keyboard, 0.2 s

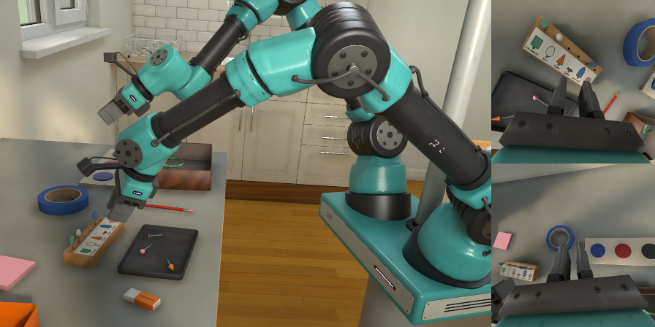R -312 302 1028, -76 64 -10, -13 0 99, 13. L -228 433 794, -43 90 8, -30 -23 93, 23. Camera 509, 3 37 93, 100 -7 0

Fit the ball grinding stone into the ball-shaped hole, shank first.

L> d8 s6 i3 q6 l4
